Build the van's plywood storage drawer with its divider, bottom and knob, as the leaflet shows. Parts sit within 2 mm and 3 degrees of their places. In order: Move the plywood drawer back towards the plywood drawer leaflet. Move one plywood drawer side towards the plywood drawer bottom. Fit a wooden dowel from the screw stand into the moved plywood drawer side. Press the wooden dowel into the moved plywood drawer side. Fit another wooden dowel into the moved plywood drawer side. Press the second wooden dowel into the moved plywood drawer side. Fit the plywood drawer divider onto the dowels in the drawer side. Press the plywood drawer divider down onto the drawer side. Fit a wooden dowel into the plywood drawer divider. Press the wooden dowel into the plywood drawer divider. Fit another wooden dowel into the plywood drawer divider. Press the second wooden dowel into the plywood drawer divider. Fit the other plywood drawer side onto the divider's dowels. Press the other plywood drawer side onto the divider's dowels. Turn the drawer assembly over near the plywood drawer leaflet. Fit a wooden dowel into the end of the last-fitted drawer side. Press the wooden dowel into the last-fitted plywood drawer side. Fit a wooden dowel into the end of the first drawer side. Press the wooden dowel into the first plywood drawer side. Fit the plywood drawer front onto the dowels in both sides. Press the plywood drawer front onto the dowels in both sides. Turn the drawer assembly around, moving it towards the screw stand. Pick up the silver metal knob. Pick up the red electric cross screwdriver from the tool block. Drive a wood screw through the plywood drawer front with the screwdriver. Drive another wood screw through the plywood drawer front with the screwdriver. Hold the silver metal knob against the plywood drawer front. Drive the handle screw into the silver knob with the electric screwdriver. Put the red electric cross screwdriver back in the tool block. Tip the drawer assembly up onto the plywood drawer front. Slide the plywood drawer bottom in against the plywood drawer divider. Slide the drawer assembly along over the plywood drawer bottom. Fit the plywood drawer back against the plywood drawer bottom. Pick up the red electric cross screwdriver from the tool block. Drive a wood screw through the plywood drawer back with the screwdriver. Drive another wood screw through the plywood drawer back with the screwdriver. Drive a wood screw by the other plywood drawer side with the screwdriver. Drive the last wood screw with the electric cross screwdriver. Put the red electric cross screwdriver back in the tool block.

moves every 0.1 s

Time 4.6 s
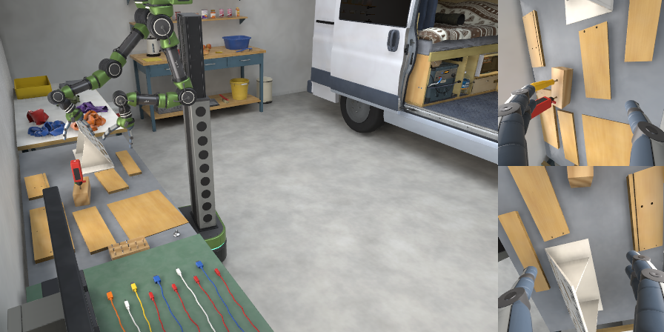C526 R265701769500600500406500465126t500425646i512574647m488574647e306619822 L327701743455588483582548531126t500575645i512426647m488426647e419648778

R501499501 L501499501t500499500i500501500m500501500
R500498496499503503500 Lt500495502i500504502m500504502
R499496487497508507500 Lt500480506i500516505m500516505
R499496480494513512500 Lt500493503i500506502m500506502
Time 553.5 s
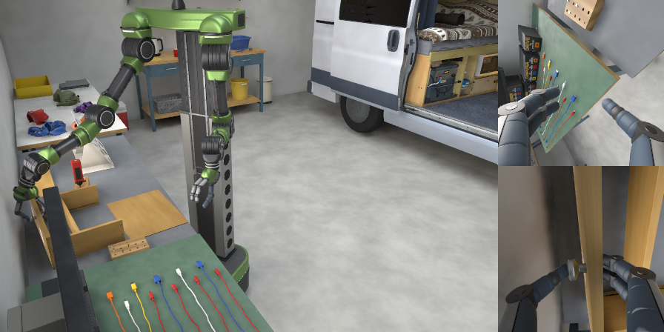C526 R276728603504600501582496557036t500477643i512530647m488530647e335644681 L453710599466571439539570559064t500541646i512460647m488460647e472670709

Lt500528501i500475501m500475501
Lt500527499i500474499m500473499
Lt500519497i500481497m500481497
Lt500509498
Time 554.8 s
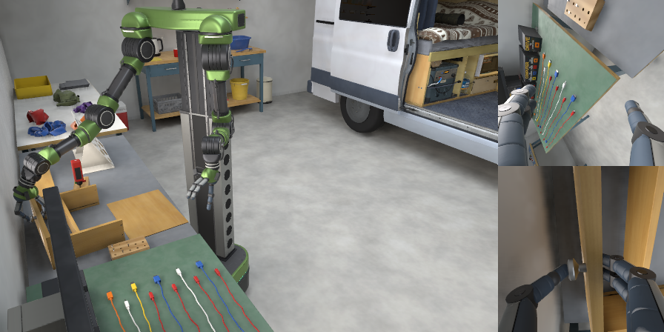C526 R276728603504600501582496557038t500476643i512531648m488531648e335644681 L453710599466571439539570559126t500575645i512427647m488426647e472670709

Rt500498499i500502499m500502499
Rt500497500i500503499m500503499
Rt500488501i500508499m500508499
Rt500487502i500506500m500506500
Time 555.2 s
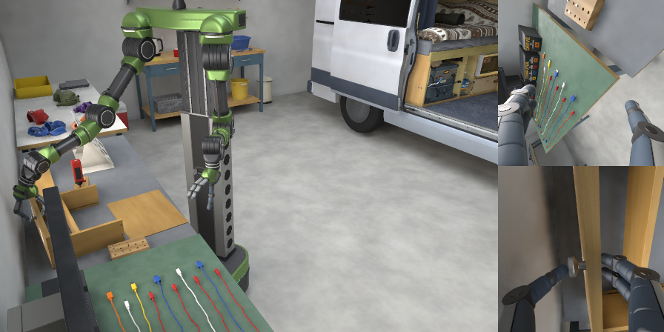C526 R276727603504600501582496556048t500470644i512536647m488536647e335644681 L453710600466571438539570559126t500575645i512427647m488426647e472670709

hold
Ri500501500m500501500
hold
R501493502
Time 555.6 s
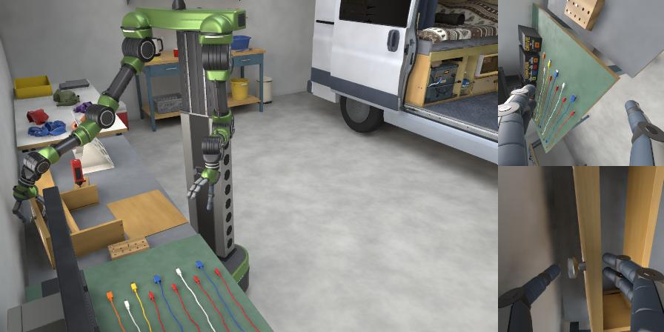C526 R276727603504600501582496556062t500461645i512539647m488539647e335644681 L453710600466571438539570559126t500575645i512427647m488426647e472670709

R501485501
R500477501
R500472501
R500473501
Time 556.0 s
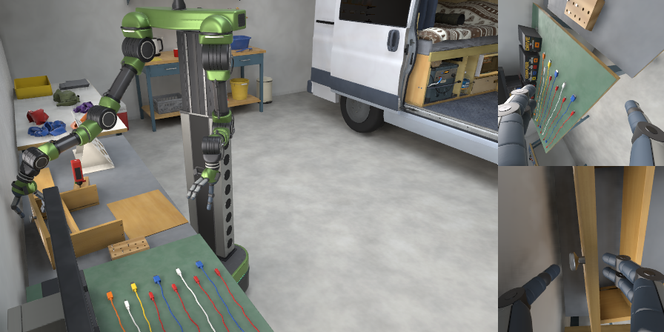C526 R276721603504600501582496556062t500460645i512539647m488539647e336647683 L453710599466571439539570559126t500575645i512427647m488426647e472670709

R500477501
R500485501
R500492501
hold
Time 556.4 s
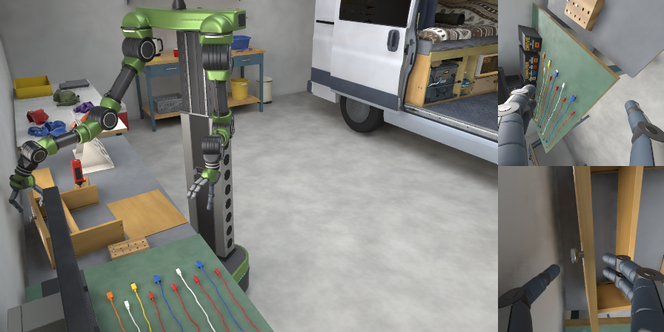C526 R276715603504600501582496556062t500460645i512539647m488539647e336648684 L453710600466571438539570559126t500575645i512427647m488426647e472670709

hold
hold
R507498510499504499500t500498500i500501499m500501499
R516497520499509499500t500490500i500510499m500509499
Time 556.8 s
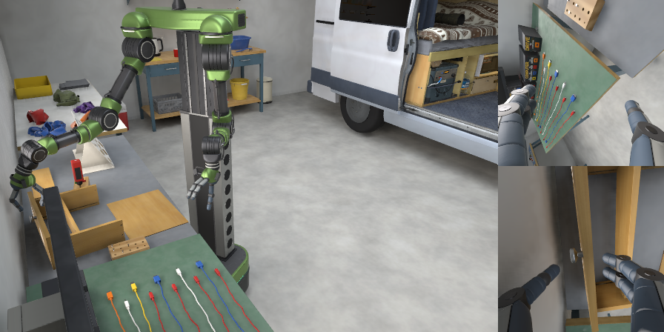C526 R277715604505600500584496554063t500459645i512540647m488540647e337648684 L453710599466571439539570559126t500575645i512427647m488426647e472670709

R527498535500516499500t500481501i500518500m500518500
R536499544500521499500t500483500i500517500m500517500
R542502553500525498500
R545504557500527498500
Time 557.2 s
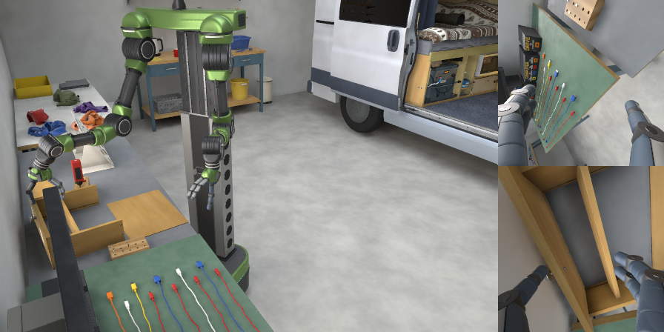C526 R289715620506600498595495531099t500441645i512557647m488557647e347661697 L453709600466571438539570559126t500575645i512427647m488426647e472670709

R547507559501528497500
R548509560501528497500
R548510560501528497500
R548512560501528498500
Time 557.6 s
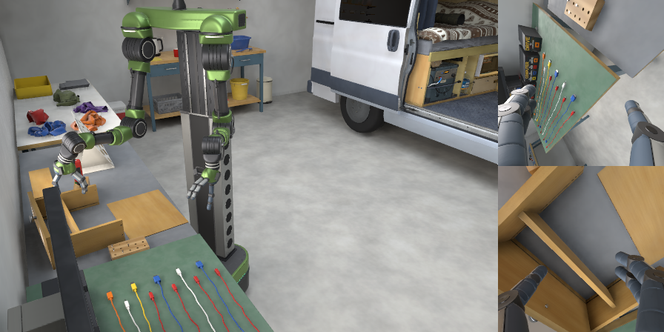C526 R306718640508600496600492498100t500441645i512558647m488558647e360670715 L453710599466571438539570559126t500575645i512427647m488426647e472671709

R548513560501528498500
R548514559501528497500
R547515559500528497500
R547517559500528497500
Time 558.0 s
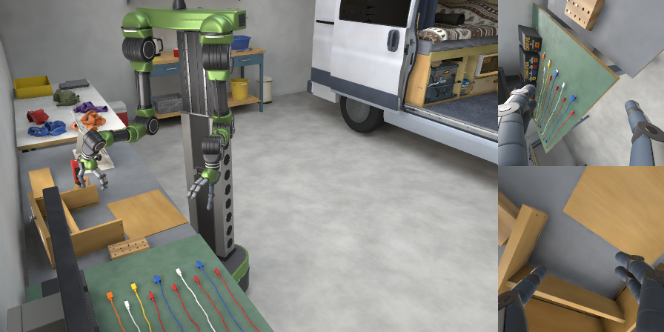C526 R321722658509599493594490469100t500441645i512558647m488558647e371674734 L453710600466571438539570559126t500575645i512427647m488426647e472671709

R547518559501528497500
R546519559501528497500
R546520558501527497500
R545521557501526498500
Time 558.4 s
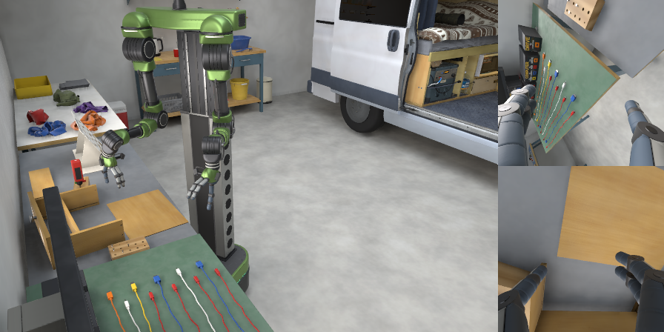C526 R339730681509599490575487436100t500441645i512558647m488558647e380672753 L453710600466571438539570559126t500575645i512427647m488426647e472671708

R541522552500524498500
R535521545500521498500
R527517534500516498500
R519512523500511498500
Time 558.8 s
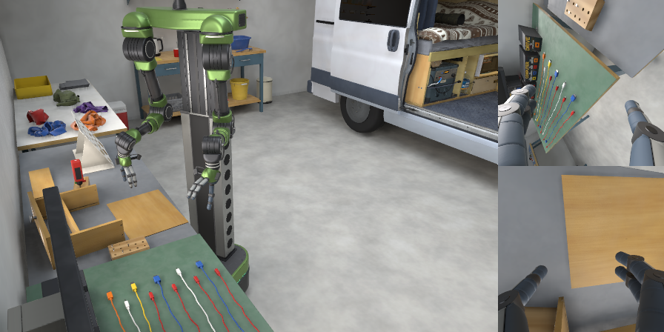C526 R351737696508599488558486420100t500441645i512558647m488558647e384668769 L453709600466571438539570559126t500575645i512427647m488426647e472671708

R510507513500506499500
R505504506
hold
hold
hold
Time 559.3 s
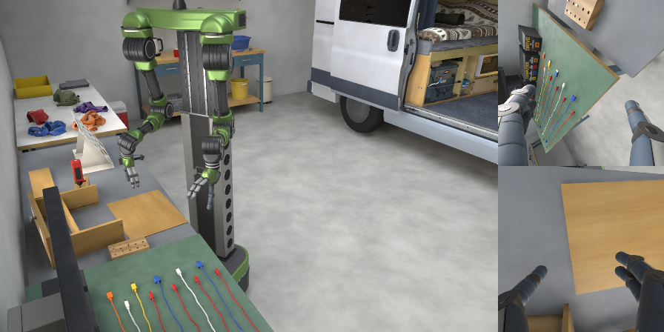C526 R353738699508599488555485418100t500441645i512558647m488558647e384666772 L453709600466571438539570559126t500575645i512427647m488426647e472671708

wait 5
Rt500499500i500501500m500501500
Rt500495501i500505501m500505501
R500500500t500490501i500510501m500510501
Rt500487500i500513500m500513500
Rt500489499i500510499m500510499
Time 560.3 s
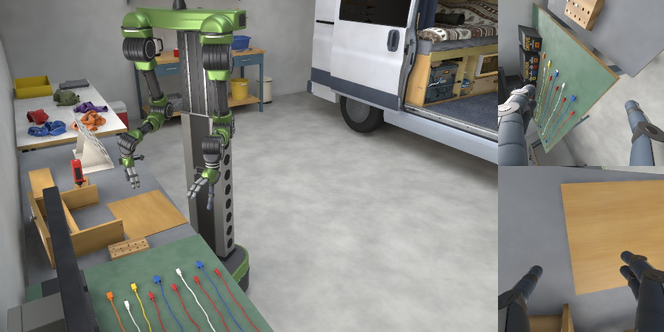C526 R353738699508599488555485418120t500431646i512568647m488568647e384667772 L453709600466571438539570559126t500575645i512427647m488426647e472671708

Ri500506499m500506499
hold
Rm500501500
hold
R500507500500501500500t500510500i500491500m500491500 L498502502500503499500t500491500i500509500m500509500
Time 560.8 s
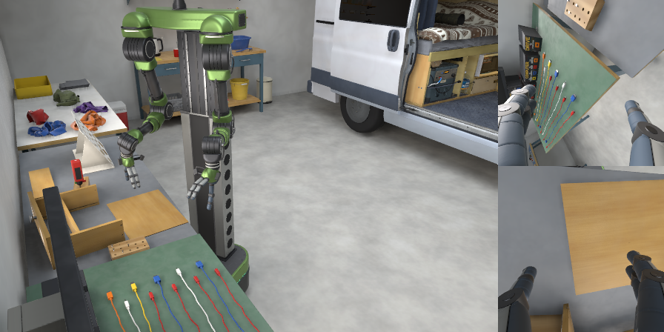C526 R353738699508599488555485418126t500425645i512574646m488574646e384667772 L453709600466571438539570559126t500575645i512427647m488426647e472671708

R500520500t500513500i500487500m500487500 L493506504500508497500t500488500i500512500m500512500
R500530500501501500500t500512500i500488500m500488500 L486511507500516494500t500489500i500512500m500511500
R500532501t500512500i500489500m500489500 L479516510501523491500t500489500i500511500m500511500
R500526501t500512500i500488500m500488500 L474520512501528489500t500489500i500511500m500511500
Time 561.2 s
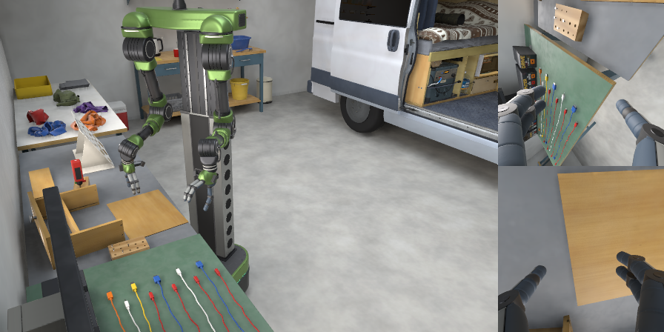C526 R352748698508599489554486417099t500441646i512558647m488558647e383668769 L448714602460574447556566550100t500560646i512443647m488442647e473671708

R500515501t500512500i500488500m500488500 L471522513501531488500t500489500i500511500m500511500
Rt500512499i500489500m500489500 L471523513501532487500t500490500i500511500m500511500
Rt500512494i500488495m500488495 L471523514501533487500t500489498i500511495m500511496
Rt500512489i500488490m500488490 L470523514501533487500t500489494i500512491m500511492
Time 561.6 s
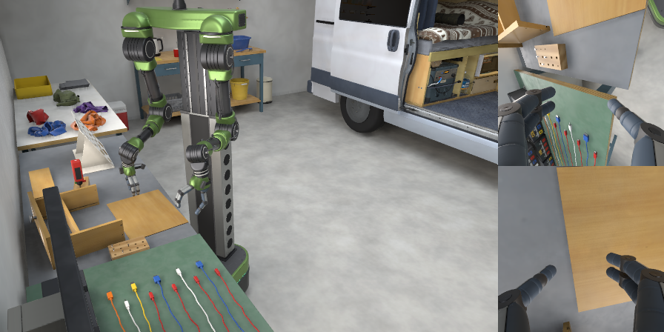C526 R352751698508599489554486417068t500457642i512542644m488542644e383668769 L437722607455582465580555524072t500546645i512457644m488457645e476671705

Rt500513486i500487485m500487485 L470523514501532488500t500488489i500513485m500513486
Rt500512489i500489488m500489488 L469523514501532488500t500488485i500512488m500512487
Rt500511494i500490493m500490493 L470523514501532488500t500489489i500511493m500511492
Rt500501499i500500499m500500499 L469522513500532487500t500490494i500509498m500510497
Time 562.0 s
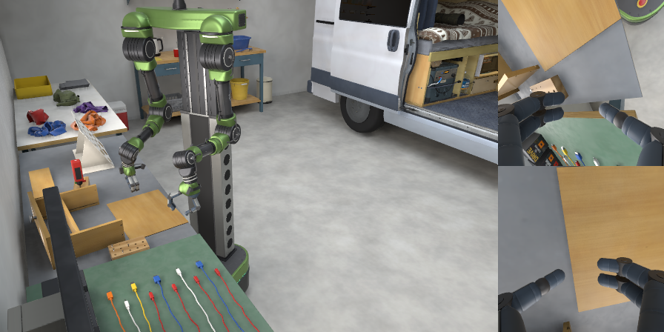C526 R352751698508599489554486417039t500472630i512528631m488528631e383668769 L426731612457589484590541490042t500531630i512472631m488472631e478672699

Rt500514493i500490496m500490496 L469523514500532487500t500497497i500501498m500502498
Rt500503499i500497499m500497499 L469523514501532488500t500486493i500510496m500510496
Rt500513494i500490497m500490497 L469523514501532488500t500498499i500502499m500502499
Rt500498503i500499502m500499502 L469522514501532488500t500489495i500509497m500509497
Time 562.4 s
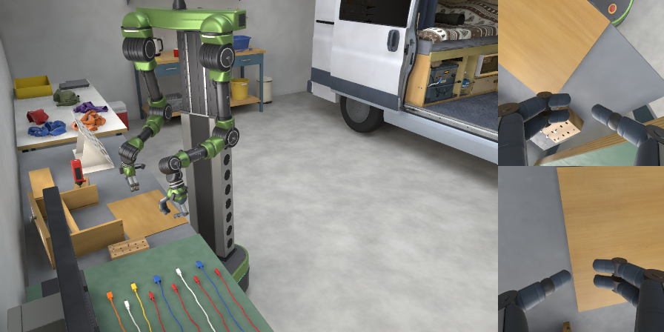C526 R352751698508599489554486417024t500481626i512522629m488522629e383668769 L416739617469595499585527455027t500522627i512479629m488478629e475673691

Rt500506498i500495499m500495499 L469522514501533488500t500502504i500498502m500498502
Rt500495504i500502502m500502502 L470522514501532488500t500495500i500504500m500504500
Rt500496502m500502501 L471522514501530488500t500505503i500496502m500496502
L475518512501525490500t500503502
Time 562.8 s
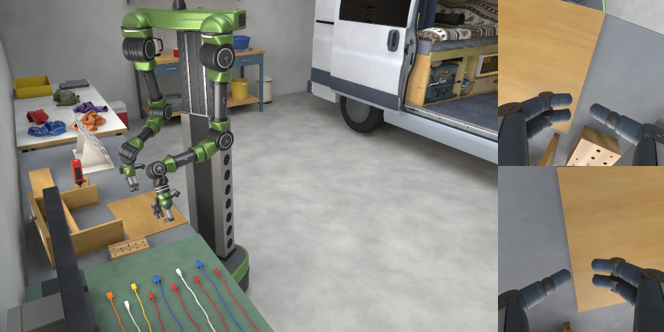C526 R352751698508599489554486417028t500477629i512522631m488522630e383668769 L405748622485598509565517426025t500521628i512480630m488479630e469674684

L481513509500519493500t500504502
L489508506500512496500
L495504504500506498500
hold
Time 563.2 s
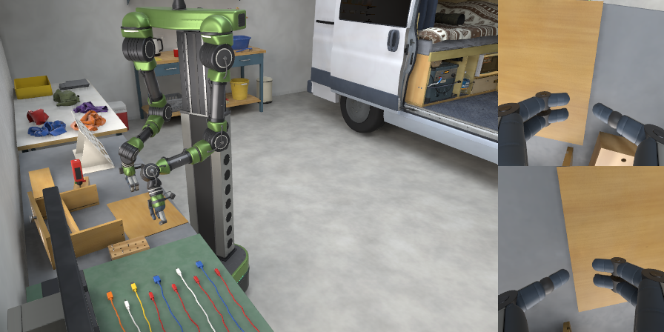C526 R352751698508599489554486417029t500476629i512523631m488523631e383668769 L401750624492599511555514417029t500524629i512477630m488477630e465673681

L500500501
hold
hold
R500509501 L500509501
R500519502500499500500 L500519501
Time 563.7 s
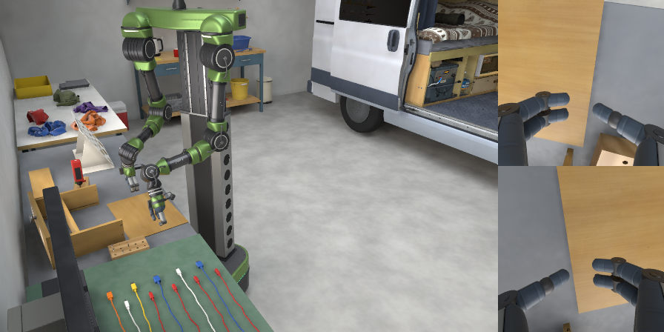C526 R352752699508599489554486417029t500476629i512523631m488523631e383668768 L401752624492599511555514417029t500524629i512477630m488477630e464673681

R500524501 L500524501500501500500
R501523501 L501523501
R501518501 L500518500
R501514501 L500514501
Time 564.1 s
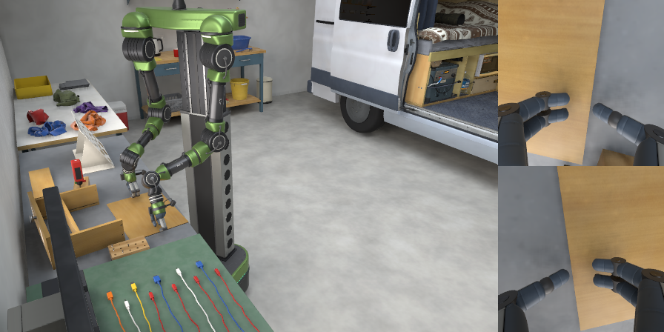C526 R352760699508599489554486417029t500476629i512523631m488523631e382669766 L401760624493599512554514417029t500524629i512477630m488477630e462673679

R501509500 L500509501
R502506498 L500506503
R503503497 L499503504
R504502496 L498502506
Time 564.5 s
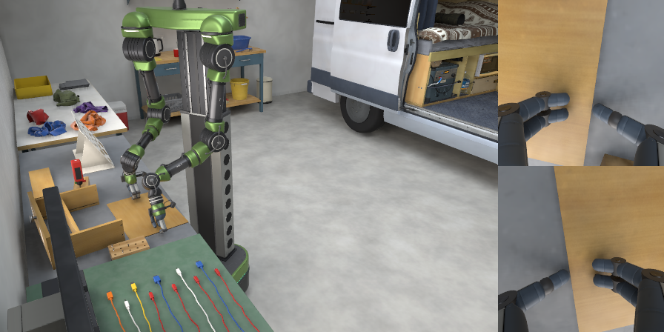C526 R353762698508599489554487417029t500477629i512523631m488523631e382669765 L400762625493599511554513417029t500523629i512477630m488477630e462673679

R504501495t500499501 L497502507t500501501
R504501494499500500500 L497502507
R504501494 L497502507
R504501494 L497502507
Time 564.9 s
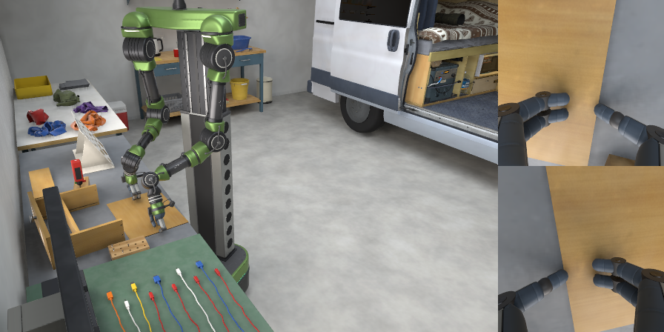C526 R354762697507599489555487417032t500474629i512523631m488523631e381669764 L399762627493599511554513417032t500526629i512477630m488477630e461673679

R504502495t500501501
L499503505
Rt500504501 Lt500495500
Rt500505501
Lt500493500
R502502497t500506501 L500503504t500493500
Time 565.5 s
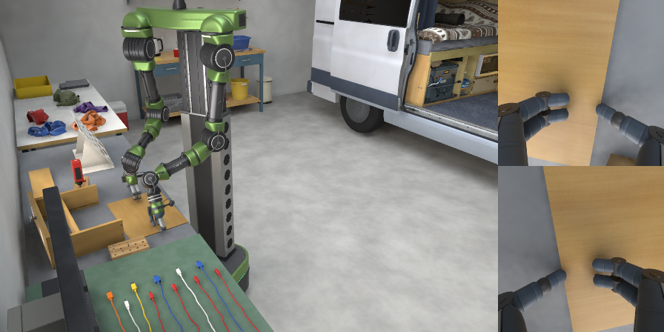C526 R354761696507599489555487417033t500472630i512523631m488523631e380670764 L399761627493599510554513417033t500527630i512477630m488477630e461673679

R502497497t500507500 L500498504t500493500
R501491498 L500492504502500501500t500492499
R499484501t500507499 L499485508502499501500t500491498
R495478506499499500500t500509497 L496478512t500490497
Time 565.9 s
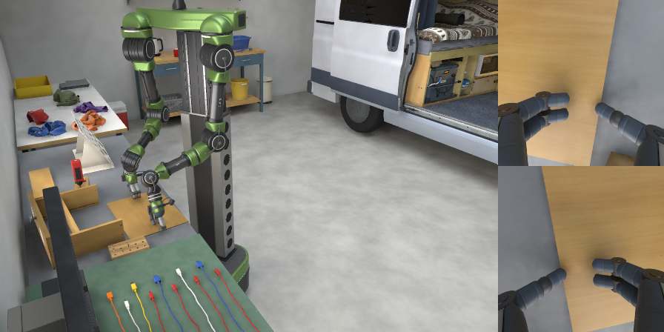C526 R354759696507599489555487417034t500472632i512523631m488523631e381669765 L399759628492599512554514417033t500527632i512477630m488477630e463673680

R489482513499498501500t500510496 L490482519500498502500t500490496
R484489517498498502500t500511496 L486489524499498502500t500490496
R486495513t500511495 L487496521t500489495
R491498506t500512494 L491498513
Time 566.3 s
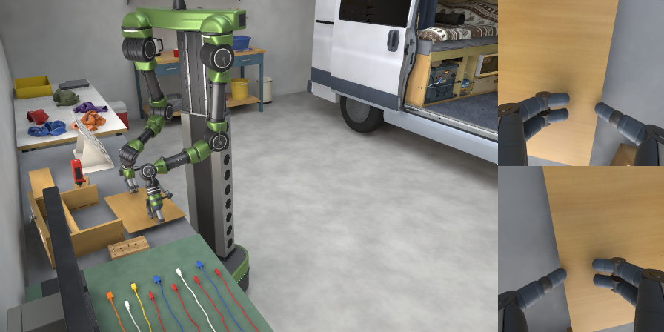C526 R349755702506599488556486418033t500472632i512523631m488523631e386667769 L396755634491599510556514418033t500527632i512477630m488477630e464673681

Lt500489494
R500499498t500513493 Lt500488494
Rt500513493 Lt500488493
Rt500513493 Lt500487493
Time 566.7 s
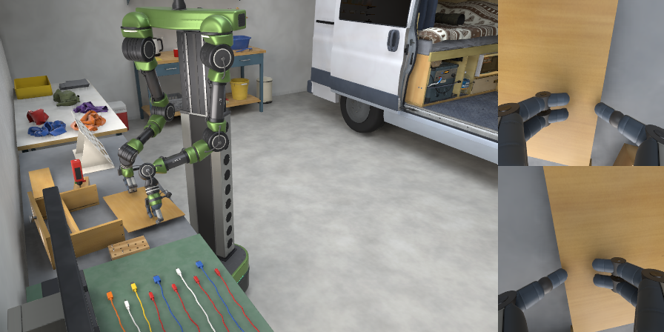C526 R348755703506599488556487419032t500474631i512523631m488523631e387667769 L395755635491599510556514418032t500527631i512477630m488477630e464673681

Rt500513493
Rt500513493 Lt500487493
Lt500487493
Rt500514493 Lt500486493
R501501495 L495502502
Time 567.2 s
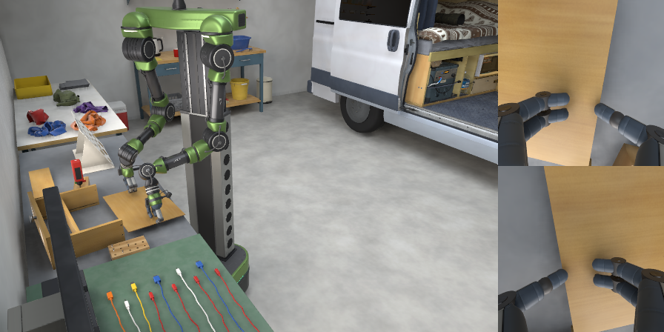C526 R348755703506599488556487419031t500474630i512523631m488523631e387667769 L395755635491599510556514418032t500526630i512477630m488477630e464673681

R500504494500501499500 L493505500501502500500t500486493
R499506493500502499500 L491507498t500485493
R499506493500502499500t500515493 L490507497501503500500
R500504493 L492505499
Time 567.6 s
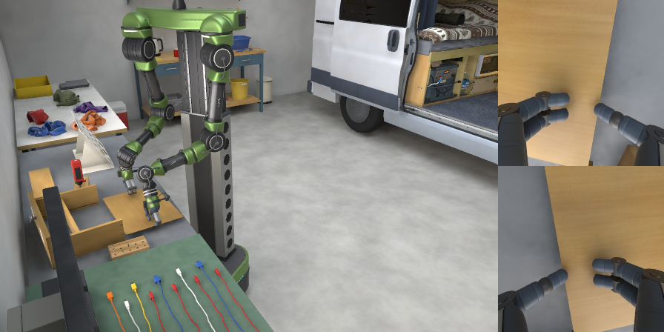C526 R347757702507599489555487417031t500474630i512523631m488523631e386668767 L393757633492599511554514417031t500526630i512477630m488477630e461673680

R500502494t500515492
Lt500484492
R502499496t500516492
hold
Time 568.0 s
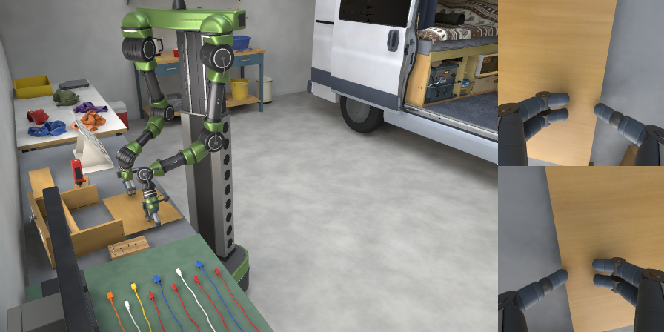C526 R347758702507599489555487417031t500475630i512523631m488523631e386668766 L392758632492599511554514417031t500526630i512477630m488477630e460673679

L497499504
Lt500483492
Rt500516492
hold
Rt500517492 Lt500483492
R501498495 L497499504
R500499495 L496499504
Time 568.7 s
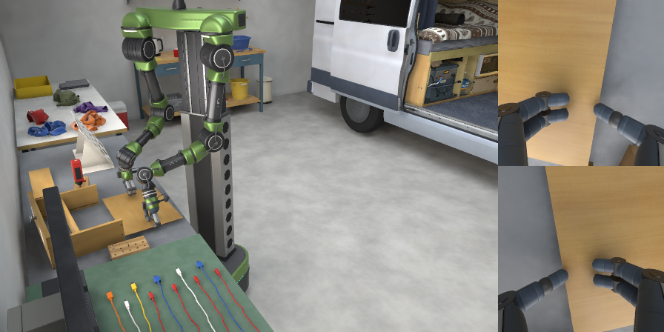C526 R347758702507599489555487417031t500475630i512523631m488523631e386668766 L392758632492599511554514417031t500525630i512477630m488477630e459673679

R500499494t500517492 L495500504
R500500493 L495500503
R500500493t500517492 L495500503t500483491
R499500493 L495500503
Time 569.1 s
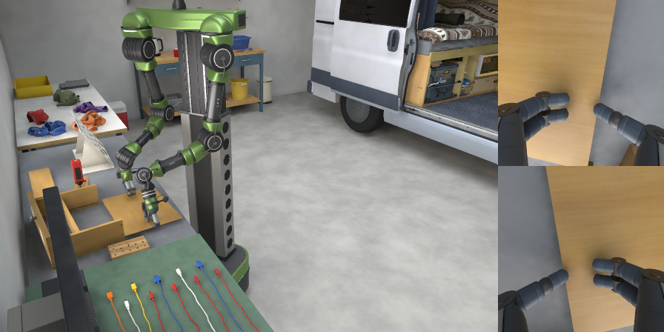C526 R346759702507599489554487417030t500475630i512523631m488523631e386668765 L391758631492599511554514417031t500525630i512477630m488477630e459673678

R499499493 L495500503
R499499493 L495500503
R500499493t500517492 L495500503t500482491
R500498492 L494499503
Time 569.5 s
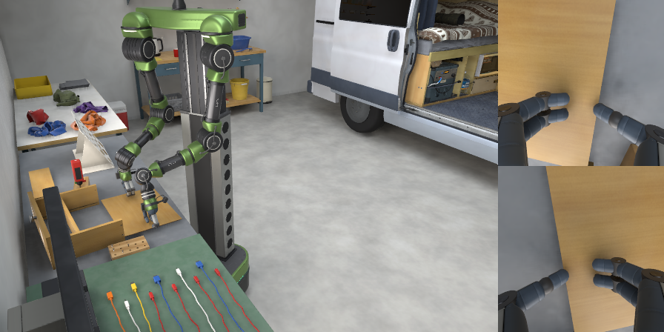C526 R345759701507599489554487417030t500476630i512523631m488523631e386669765 L391759631492599511554514417030t500525629i512477630m488477630e458673678

R499498492 L493498503
R499497492 L494498503
Rt500518491
hold
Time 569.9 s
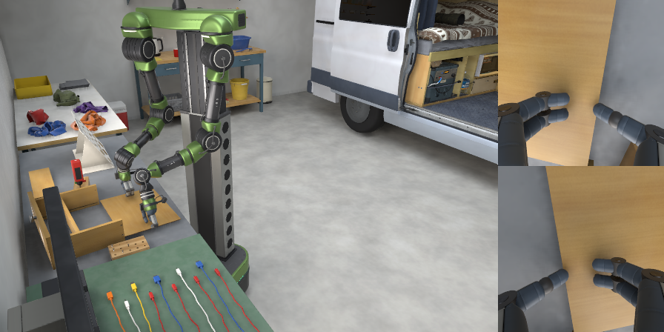C526 R345759701507599489554487417030t500475630i512523631m488523631e386669764 L390759630492599511554514417030t500524629i512477630m488477630e457672677

hold
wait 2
R502497492 L498499503
R503496491499500500500 L499499502501500501500
R503496491t500519490 L499499502
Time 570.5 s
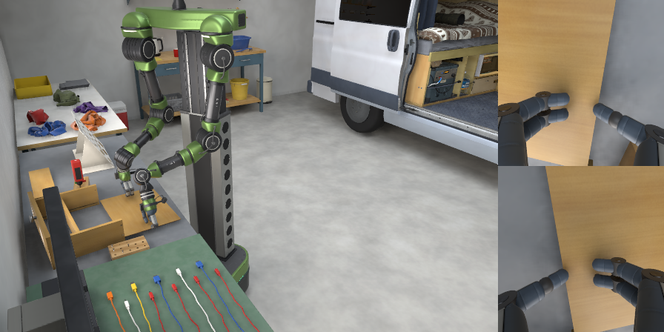C526 R345758700507599489554487417030t500475630i512523631m488523631e386669764 L390759630492599511554514417030t500524629i512477630m488477630e457672677

hold
hold
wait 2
R502499493
R501499492499499500500 L497499504500499500500
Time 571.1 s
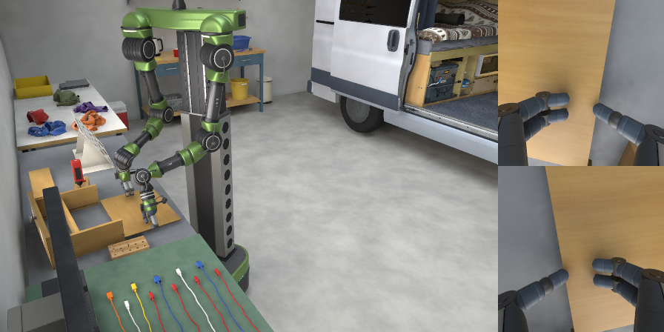C526 R345758700507599489554488417030t500475630i512523631m488523631e385669763 L390759629492599512554514417030t500524629i512477630m488477630e457672677

R499500492 L497499505
R498500492498498500500 L496499505
R498499493 L496499506500499501500
R498498493498498500500t500519489
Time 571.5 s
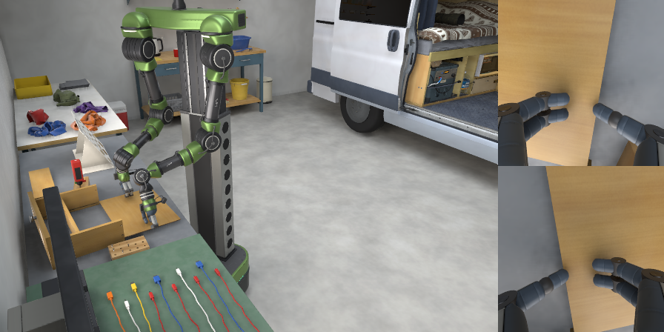C526 R344759699507599489556487418030t500475630i512523631m488523631e385669763 L390759629492599511555513418030t500524629i512477630m488477630e456672677

R499497493 L497498506501499501500
hold
L497499506
hold
Rt500519490
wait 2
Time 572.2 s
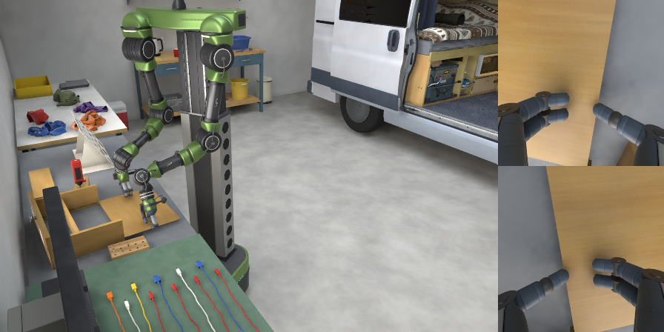C526 R343759699507599489556487418030t500476629i512523631m488523631e386670762 L390759630492599511556514418030t500524629i512477630m488477630e456672677

R499498491 L494499503
R495498489 L490498501
R492498487 L487498499
R491498486 L485498498
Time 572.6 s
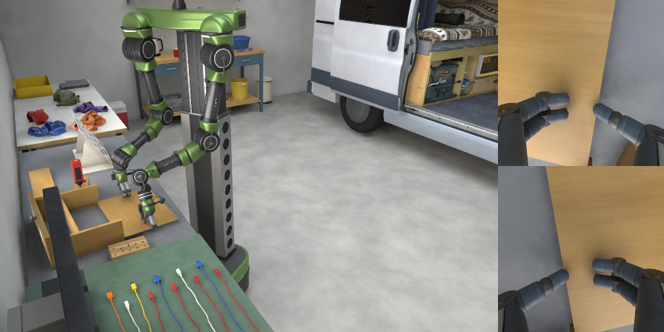C526 R341759698507599489556487418030t500476629i512523631m488523631e385670760 L388759629492599511556514418030t500524630i512477630m488477630e454672676

R489498485 L483499496
R487497484 L482498495
R486497483 L480498494500500501500
R485497483 L479498494
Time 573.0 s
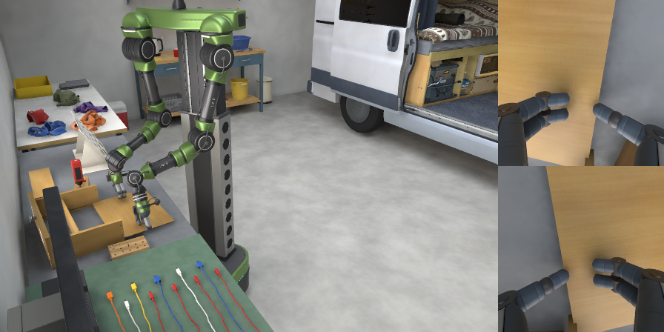C526 R335759694507599489556487418029t500476629i512523631m488523631e384671756 L383759625492599511556514418030t500524630i512477630m488477630e449671673

R485498482 L479498494
R485498483 L479498494
R485497483 L480498494
R487497484 L481498495
